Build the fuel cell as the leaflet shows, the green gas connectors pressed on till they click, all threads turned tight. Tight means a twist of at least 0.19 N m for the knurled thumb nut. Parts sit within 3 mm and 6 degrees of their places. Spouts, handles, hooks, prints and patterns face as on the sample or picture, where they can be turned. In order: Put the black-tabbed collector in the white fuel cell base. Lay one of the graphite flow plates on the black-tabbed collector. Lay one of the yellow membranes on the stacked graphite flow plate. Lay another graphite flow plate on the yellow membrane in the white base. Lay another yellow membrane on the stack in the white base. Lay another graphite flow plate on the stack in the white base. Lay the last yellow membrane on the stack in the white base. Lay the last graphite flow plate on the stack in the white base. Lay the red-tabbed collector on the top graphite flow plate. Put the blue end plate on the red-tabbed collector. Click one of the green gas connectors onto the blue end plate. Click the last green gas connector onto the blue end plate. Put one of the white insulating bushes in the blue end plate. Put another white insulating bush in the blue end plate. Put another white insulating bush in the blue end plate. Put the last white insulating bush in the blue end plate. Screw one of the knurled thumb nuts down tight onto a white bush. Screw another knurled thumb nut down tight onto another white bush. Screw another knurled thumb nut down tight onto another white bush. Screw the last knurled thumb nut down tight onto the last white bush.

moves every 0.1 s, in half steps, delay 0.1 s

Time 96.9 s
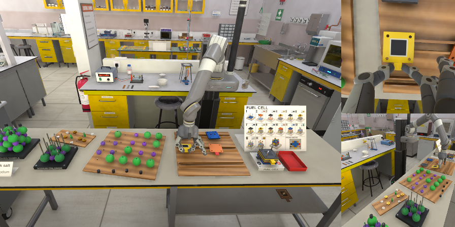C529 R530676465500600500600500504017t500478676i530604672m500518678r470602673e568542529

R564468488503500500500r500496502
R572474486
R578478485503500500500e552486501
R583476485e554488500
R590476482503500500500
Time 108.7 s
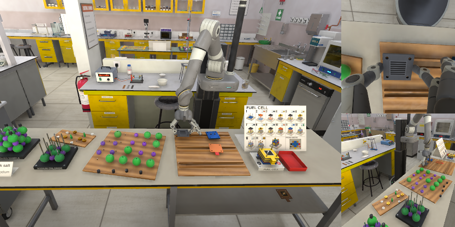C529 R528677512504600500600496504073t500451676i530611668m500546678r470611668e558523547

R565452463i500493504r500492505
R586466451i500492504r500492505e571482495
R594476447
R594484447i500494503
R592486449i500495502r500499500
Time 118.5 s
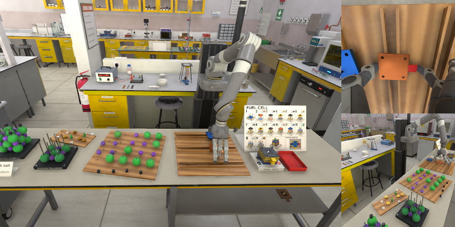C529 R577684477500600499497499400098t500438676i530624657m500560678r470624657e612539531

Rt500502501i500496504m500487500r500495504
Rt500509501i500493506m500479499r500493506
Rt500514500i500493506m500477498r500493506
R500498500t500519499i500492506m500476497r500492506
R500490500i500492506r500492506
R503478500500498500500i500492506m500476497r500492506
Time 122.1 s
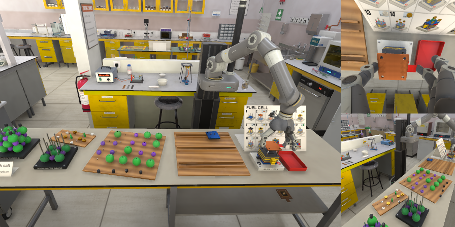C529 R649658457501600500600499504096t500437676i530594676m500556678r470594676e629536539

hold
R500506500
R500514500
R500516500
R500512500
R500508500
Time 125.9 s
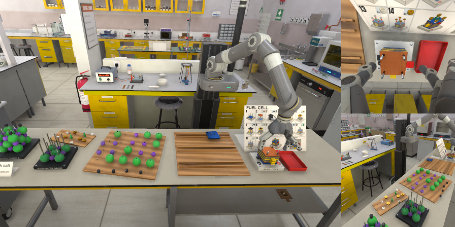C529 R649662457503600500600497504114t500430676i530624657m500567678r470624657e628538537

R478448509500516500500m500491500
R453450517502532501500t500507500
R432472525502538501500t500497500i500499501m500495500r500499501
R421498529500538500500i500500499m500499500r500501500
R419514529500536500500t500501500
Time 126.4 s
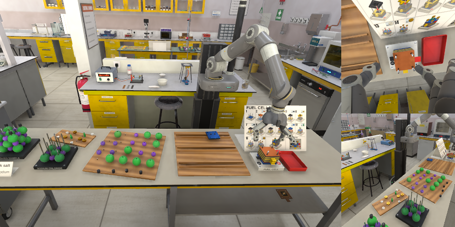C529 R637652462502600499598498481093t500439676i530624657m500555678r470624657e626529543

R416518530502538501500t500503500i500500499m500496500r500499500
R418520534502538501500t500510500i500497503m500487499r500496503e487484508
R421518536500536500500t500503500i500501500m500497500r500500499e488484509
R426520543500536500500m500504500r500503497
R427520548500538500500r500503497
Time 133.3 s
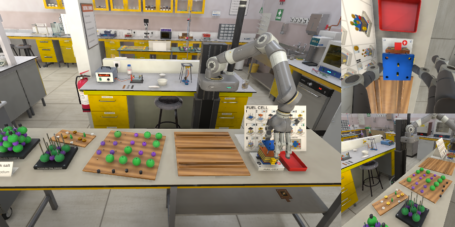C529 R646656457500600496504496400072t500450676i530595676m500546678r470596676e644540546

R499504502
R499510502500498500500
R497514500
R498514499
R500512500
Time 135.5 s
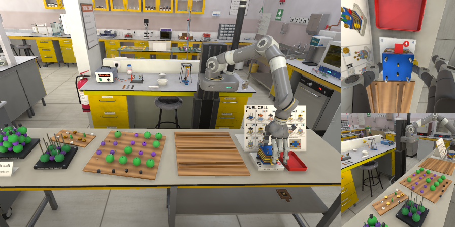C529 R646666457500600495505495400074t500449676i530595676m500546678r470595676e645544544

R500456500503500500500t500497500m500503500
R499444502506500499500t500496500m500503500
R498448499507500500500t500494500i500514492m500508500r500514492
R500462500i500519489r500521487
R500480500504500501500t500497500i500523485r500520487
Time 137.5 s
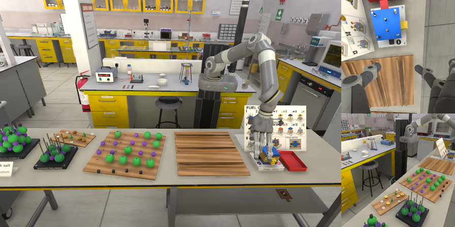C529 R614652450500600500487500401090t500442676i530624657m500555678r470624657e629539538

B500500439
R499500502500502500500 B500500434
B500500430
B500500428
R498498499 B500500425
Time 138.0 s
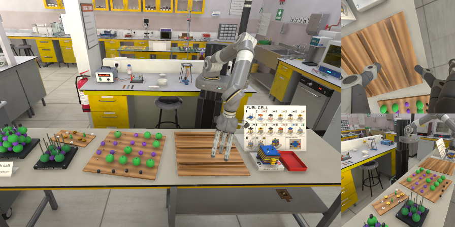C529 R569652450500600501462500408090t500442676i530624657m500555678r470624657e607539532

Re506502499 B500500422
R499500502 B500500420
B500500418
R499500502 B500500417
B500500418
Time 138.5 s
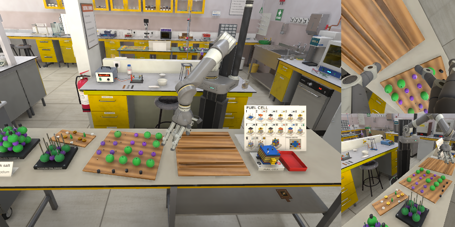C529 R516652464500600501436500424090t500442676i530624657m500555678r470624657e578540531

B500500418
B500500419
B500500421
B500500423
B500500426
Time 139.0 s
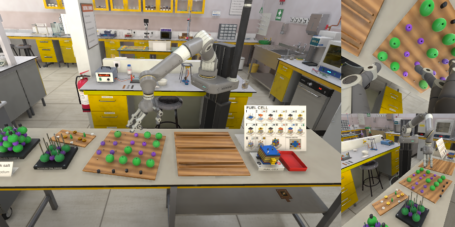C529 R470652495500600500415501447090t500442676i530624657m500555678r470624657e549540539

B500500429
B500500433
B500500437
B500500442
B500500447
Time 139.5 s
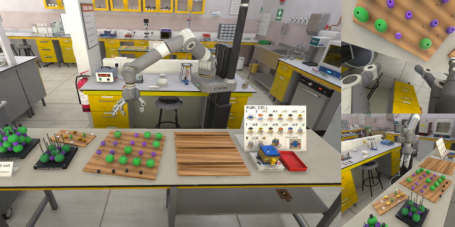C529 R440652531500600500404500471090t500442676i530624657m500555678r470624657e527540554

R501500498 B500500452
B500500458
B500500464
B500500471
R501500498 B500500477
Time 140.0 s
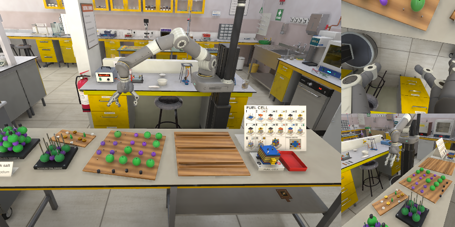C529 R426652558500600500401500488090t500442676i530624657m500555678r470624657e515540566

B500500484
R502498497 B500500490
R501498498 B502500497
B509500500
B520500501
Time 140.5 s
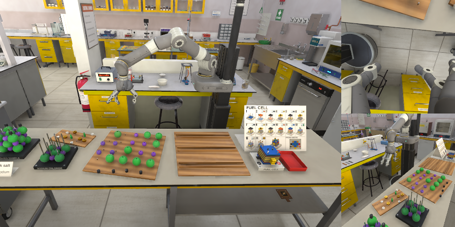C529 R423652564500600500400500492090t500442676i530624657m500555678r470624657e512540570

R496504502500498500500 B533500500
B544500500
B552500500
R498500499 B558500500
B561500500
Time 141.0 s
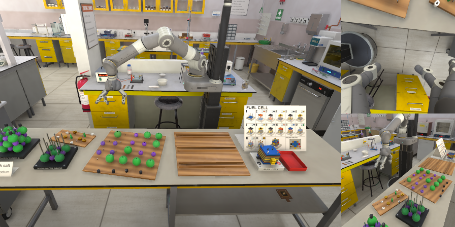C529 R401652563500600500400500491090t500442676i530624657m500555678r470624657e492539569

B561500500
B558500500
B554500500
B546500500
B536500499
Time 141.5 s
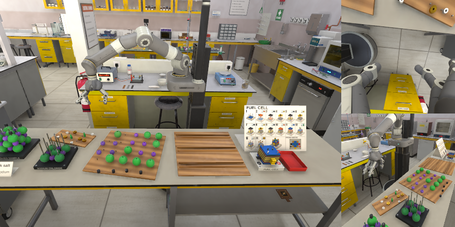C529 R368652561500600500400500491090t500442676i530624657m500555678r470624657e460540567

B524500499
B511500500
hold
hold
hold
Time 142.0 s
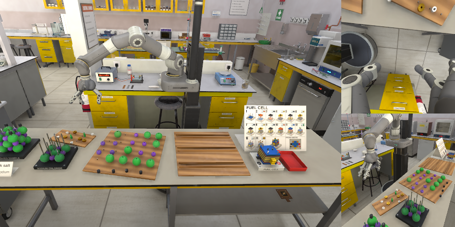C529 R360652561500600500400500491090t500442676i530624657m500555678r470624657e448540567

hold
hold
hold
R501502486500498500500t500506500m500494500
R502508467499494502500t500512500m500488500
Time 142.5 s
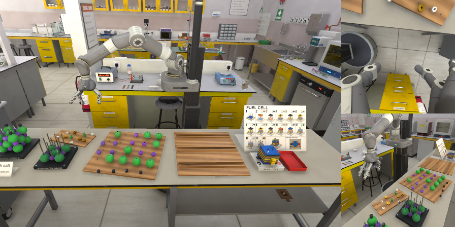C529 R360652561500600500400500491090t500442676i530624657m500555678r470624657e448540567

R505514446499490502500t500512500m500488500
R507520430499488504500t500512500m500488500
R506524418499486504500t500512500m500488500
R508524412499484504500t500512500m500488500
R508524412498484503500t500512500m500488500
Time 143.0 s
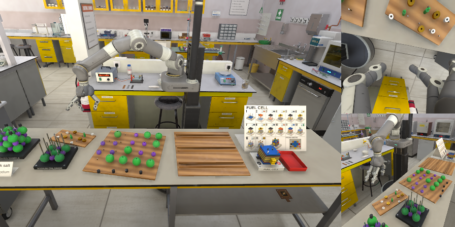C529 R361657542498600499402498480057t500458676i530624657m500538678r470624657e450544562

R508526412496486505500t500512500m500488500e508536469
R505526412498486506500t500512500m500495500
R508526412499484504500t500505500m500494500
R509526414499484504500t500505500m500496500
R507530420496486505500t500503499i500499501m500493498r500499501
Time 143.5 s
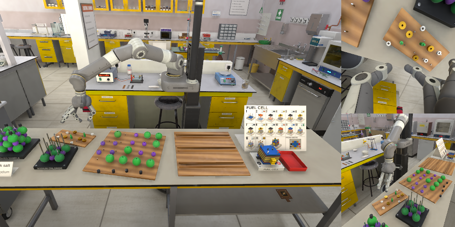C529 R363664517494600498406494466030t500472676i530624657m500526678r470624657e451555553

R505532436496488505500t500502500i500501500m500498500r500501500
R502530457498490503500t500506498i500498502m500491497r500498502
R501522478t500499500i500501500m500501500r500501500
R501516496499498502500t500500501m500502501
R500508500i500501499
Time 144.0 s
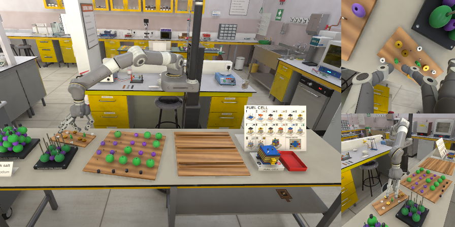C529 R364672505492600496410491458020t500476675i530624657m500519677r470625657e451565550

R500504500
hold
hold
hold
R500514503
R500528503
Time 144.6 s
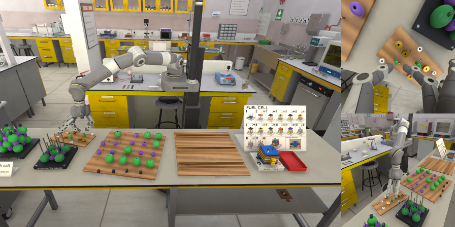C529 R364673505492600496410491458024t500475676i530625657m500523678r470623658e451566550

R500534503
R499532502
R499524502
R500516500
R500506500
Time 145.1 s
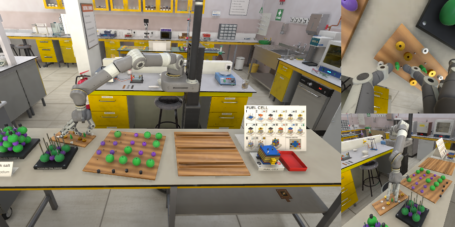C529 R364681505492600496410491458024t500475676i530625657m500523678r470623658e449570549

hold
hold
hold
Rt500506500m500494500
hold
Rt500506500
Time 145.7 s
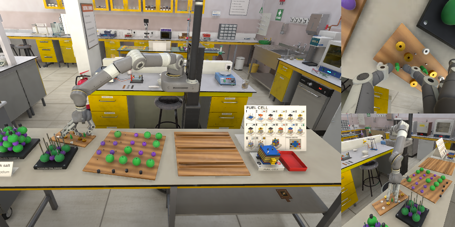C529 R364682505492600496410491458023t500476676i530625657m500522678r470623658e449571549

Rt500506500m500494500
Rt500506500m500494500
Rt500506500m500494500
Rt500503498m500496498r500501499
Rt500506497i500495504m500490495r500499501
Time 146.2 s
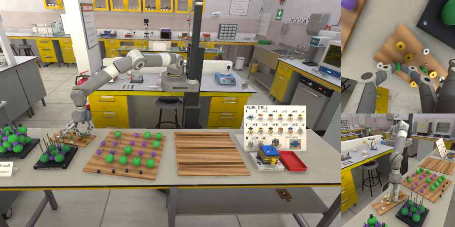C529 R364682505492600496410491458009t500483677i530625657m500515679r470623658e449571549

Rt500509495i500493506m500485492r500494505
Ri500493506m500485493r500491507
R500496500t500510496i500492506m500485494r500491507
R500488500i500492506r500492506
R502474501500502500500i500492506r500492505
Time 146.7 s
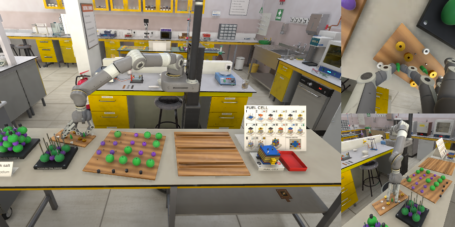C529 R364682505492600496410491458007t500483676i530617663m500514678r470615665e449571549

R502458501501506498500i500492505r500492505
R506440499501514496500i500492505r500493504e511478496
R512424497502522491500i500492505r500492504
R521418495503524490500i500492505r500493504
R525420496503526492500i500492504r500494503
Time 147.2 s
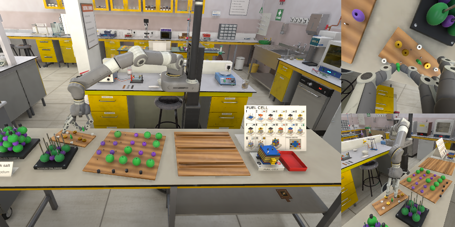C529 R366668505494600497406494467007t500484676i530605671m500514678r470604672e452564549

R524432498503522492500i500495502r500494503
R520452497502516494500
R511474498502510497500i500497501
R506490499
hold
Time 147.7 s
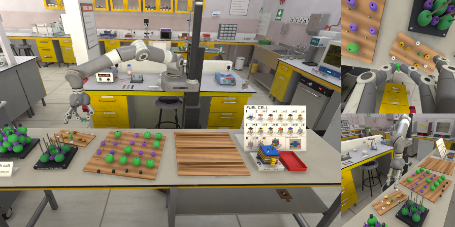C529 R371652504499600500401499485007t500484676i530597675m500514678r470596676e456557549

hold
R499500502
hold
B496500503
B483500510
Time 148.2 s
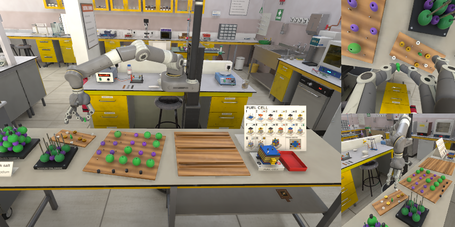C529 R371652504500600500401500485007t500484676i530595676m500514678r470596676e455557549

B468499520
B458499527
R508494496 B457499527
R499500502 B464499522
B478500513
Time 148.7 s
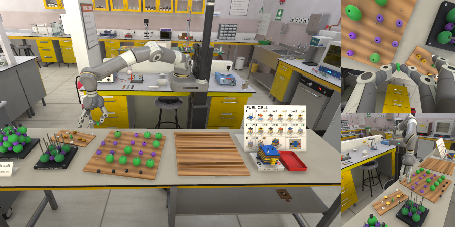C529 R398652494500600500403500477007t500484676i530595676m500514678r470596676e478557545

R493502502 B493500505
B500500506
B501500513
B501500522
R508496496 B500500530
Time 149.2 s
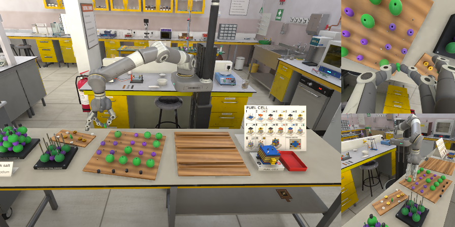C529 R408652489500600500404500474007t500484676i530595676m500514678r470596676e487557544

B500500536
B500500542
R503500500 B500500549
B500500555
B500500561
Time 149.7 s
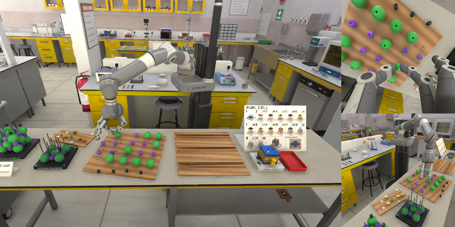C529 R431652469500600500409500459007t500484676i530595676m500514678r470596676e500557535

B500500566
B500500569
B500500573
B500500576
R503498500 B500500578
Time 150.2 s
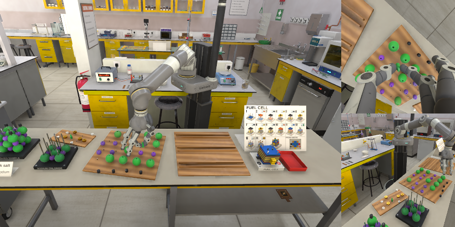C529 R475652444500600500422500437007t500484676i530595676m500514678r470596676e525557526

B500500580
R500500500500498500500 B500500581
B500500581
B500500581
B500500580
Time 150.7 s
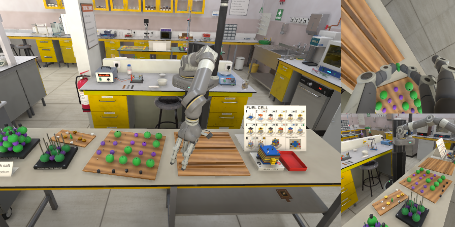C529 R534652430500600500446500416007t500484676i530595676m500514678r470596676e556557523

B500500577
B500500574
B500500571
B500500568
B500500563
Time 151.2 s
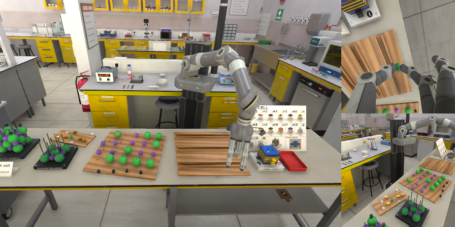C529 R592652434500600500473500404007t500484676i530595676m500514678r470596676e586557529

R497498500 B500500557
B500500551
B500500545
B500500539
R498500499 B500500532
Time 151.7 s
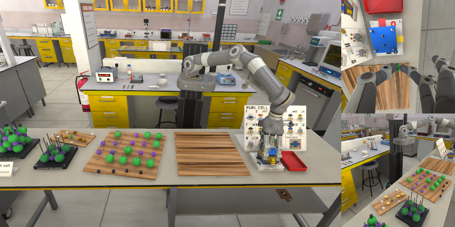C529 R632652448500600500494500400007t500484676i530595676m500514678r470596676e605557540

B500500525
B500500517
R496500499501502498500 B500500510
hold
hold
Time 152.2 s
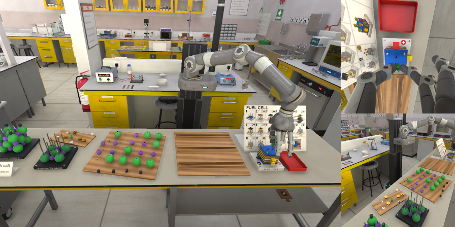C529 R646652455500600500502500400007t500484676i530595676m500514678r470596676e612557544

hold
hold
R503506502496500499500
R508512506493498500500
R512514511490498500500
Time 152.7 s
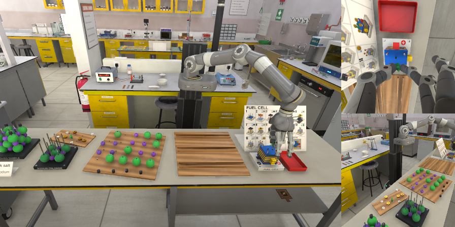C529 R647653455501600499502499400007t500484676i530595676m500514678r470596676e613556545

R513514510487498500500
R508510506490498500500
R503504502
hold
hold
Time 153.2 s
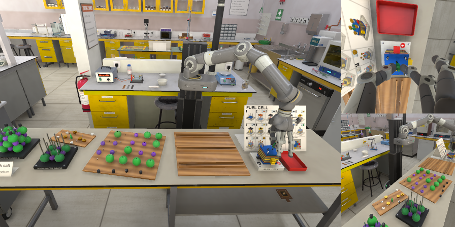C529 R649656457501600491504491400007t500484676i530595676m500514678r470596676e616553550

hold
R500500503
hold
R502502501
R500504503
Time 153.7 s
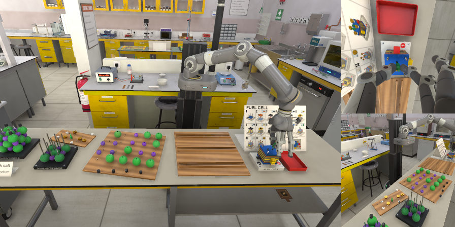C529 R649656457501600491504491400007t500484676i530595676m500514678r470596676e616553551

R500506503
R499504502
R499506502
R498508499
R498510499
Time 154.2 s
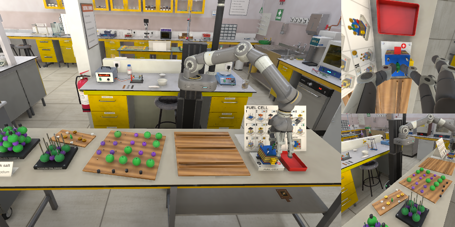C529 R649658458501600491504491400007t500484676i530595676m500514678r470596676e616554551

R500512500
R499510502
hold
R500504500
hold
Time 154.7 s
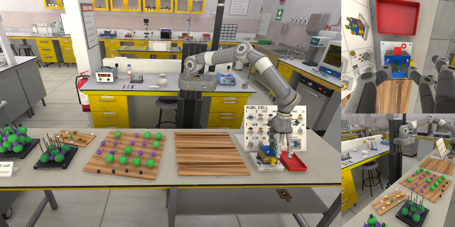C529 R649659458501600491504491400007t500484676i530595676m500514678r470596676e617555550

hold
R500508500t500517493i500503499m500474488r500503498
R499514502t500527486i500504498m500461477r500504498
R499518502t500530483i500502499m500456472r500502499
R499520502i500499500r500499501
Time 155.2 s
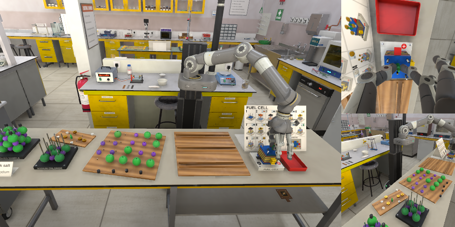C529 R649660458501600491504491401005t500485675i530598675m500514677r470598675e617555550

R499524502t500528485i500497501m500455472r500497501
R500522500m500456472r500497501
R499520502
hold
hold
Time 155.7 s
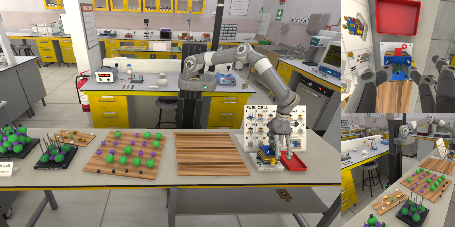C529 R649661458501600490504490401005t500486674i530595676m500514677r470595676e617556550

R499514502
R500508500
R500502500
R500498503
R500498503
hold
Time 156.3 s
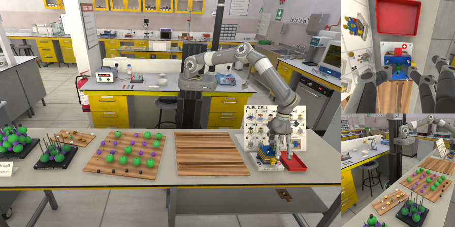C529 R649661458501600491504491400005t500486675i530595676m500514677r470595676e617555550

R500498500
hold
Rt500522489m500465481
Rt500508497m500487495
R500500500t500499500m500501500
Rt500498500m500502500
R500498500t500497500m500503500
R498484499504500501500t500496500m500503500
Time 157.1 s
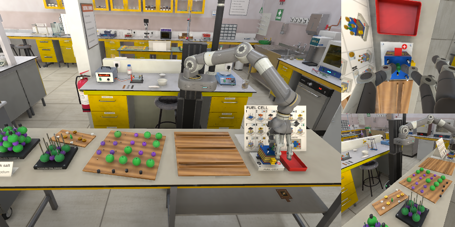C529 R649661458501600491504491400010t500483675i530595676m500517678r470595676e617555550

R498470499507500500500t500493500i500513493m500506500r500514493
R497460498510500500500i500520489r500520489
R497458498512500501500r500520488
R498474499509500502500i500514491r500515489
R500494500i500511491r500511491
